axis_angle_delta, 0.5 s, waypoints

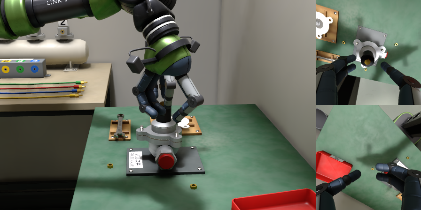R 427 -312 191, 0 0 -100, -71 71 0, 29, tips 0 -24 129, 12 23 130, -12 23 131. L 438 -97 167, 0 0 -100, 17 -98 0, 56, tips 0 37 145, 12 -36 146, -12 -36 146. Base. Camera 366 -1021 457, 6 95 -32, 100 -6 0

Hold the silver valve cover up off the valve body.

right position: 0.0 0.0 0.0; gripper: 2.9; thumb: 0.0 0.0 0.0; index: 0.0 0.0 0.0; middle: 0.0 0.0 0.0
left position: 0.0 0.0 -4.3; rotation: -0.84 -0.54 0.05 0.2; gripper: 5.0; thumb: 0.0 -0.3 0.0; index: 0.0 0.4 0.1; middle: 0.0 0.3 0.0
base: 0.0 0.0 0.0
